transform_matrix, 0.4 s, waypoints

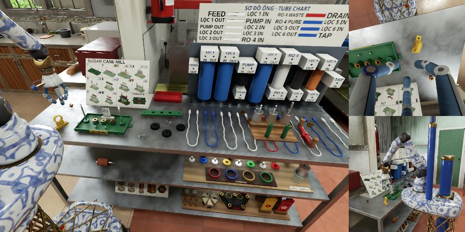R 413 72 163, -1 -1 -100, 65 76 -1, 40, tips 0 -28 147, 24 14 147, -24 14 146. Base. Camera -310 -605 649, 80 9 -59, 11 -99 0
matrix: -0.757 0.653 -0.011 0.413 0.653 0.757 -0.010 0.072 0.002 -0.015 -1.000 0.163; gripper: 0.040; thumb: 0.000 -0.028 0.147; index: 0.024 0.014 0.147; middle: -0.024 0.014 0.146
base: 0.000 0.000 0.000

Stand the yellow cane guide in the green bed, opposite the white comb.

matrix: -0.886 0.464 0.001 0.395 0.464 0.886 -0.006 0.119 -0.004 -0.005 -1.000 0.109
